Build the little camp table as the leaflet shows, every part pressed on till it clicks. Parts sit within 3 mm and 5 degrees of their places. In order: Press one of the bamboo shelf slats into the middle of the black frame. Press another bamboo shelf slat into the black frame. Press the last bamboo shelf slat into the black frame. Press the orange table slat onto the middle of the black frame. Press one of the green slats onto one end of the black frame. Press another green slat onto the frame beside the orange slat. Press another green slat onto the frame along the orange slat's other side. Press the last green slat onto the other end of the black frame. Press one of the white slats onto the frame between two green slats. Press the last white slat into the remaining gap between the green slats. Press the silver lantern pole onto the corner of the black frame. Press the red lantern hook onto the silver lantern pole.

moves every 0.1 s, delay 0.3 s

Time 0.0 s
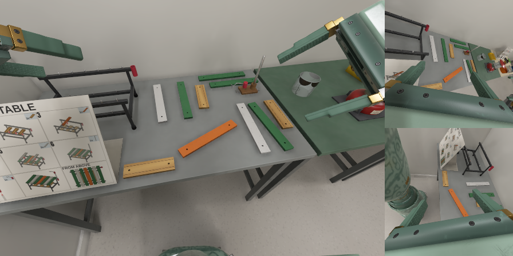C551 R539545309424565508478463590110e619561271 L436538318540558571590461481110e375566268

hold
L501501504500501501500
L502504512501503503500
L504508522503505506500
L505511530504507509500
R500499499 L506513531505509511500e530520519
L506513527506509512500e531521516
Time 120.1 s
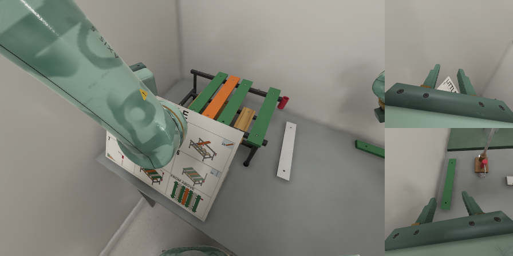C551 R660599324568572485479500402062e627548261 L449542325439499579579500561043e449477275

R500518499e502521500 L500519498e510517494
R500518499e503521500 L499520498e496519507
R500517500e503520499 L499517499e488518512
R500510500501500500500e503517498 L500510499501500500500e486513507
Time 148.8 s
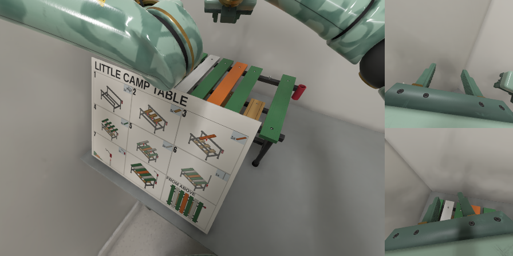C551 R520540384510562578599500488043e573529305 L470522349468501595595500532062e421494288

hold
hold
B499499499
B495495494
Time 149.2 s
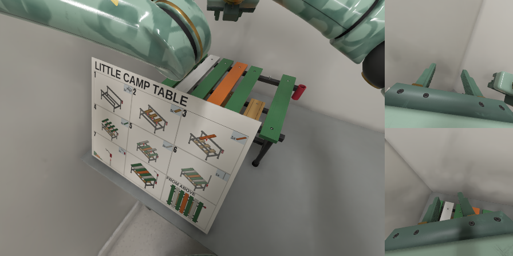C551 R520540385509562578599500489043e574529305 L474521353472500596596500528062e422497290

B490490488
B486485482
B481481476
B476477471
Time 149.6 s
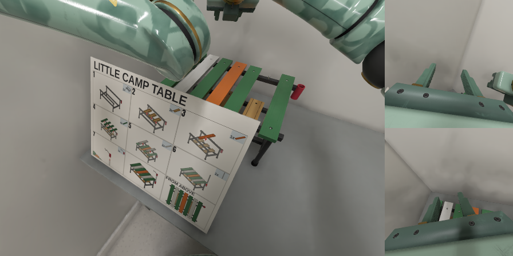C551 R520540385509562578599500488043e574528305 L475522353473500596596500527062e422497290

B472472467
B468469462
B465466458
B463464455
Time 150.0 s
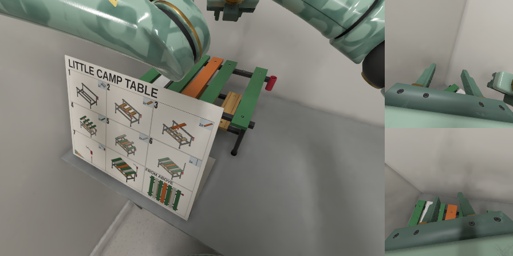C551 R520540385509562578599500488043e574528305 L475522353473500596596500527062e422497290

B462463454
B460462452
B459461452
B459461452
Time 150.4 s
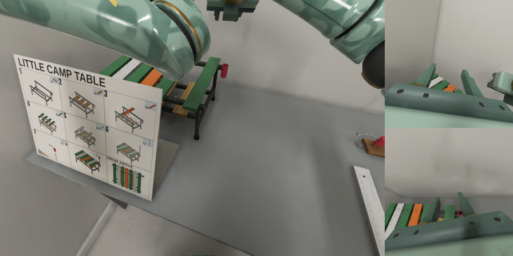C551 R520540385509562578599500488043e574529305 L475521353473500596596500527062e421497290

B461463454
B463464455
B465466457
B468469461
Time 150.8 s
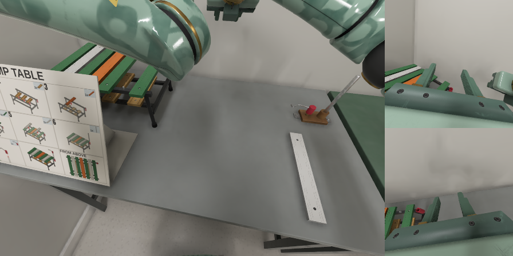C551 R520540385509562578599500489043e573529305 L475521353473500596596500527062e421497290

B472472466
B475475470
R499500500 B480480476
B485485481
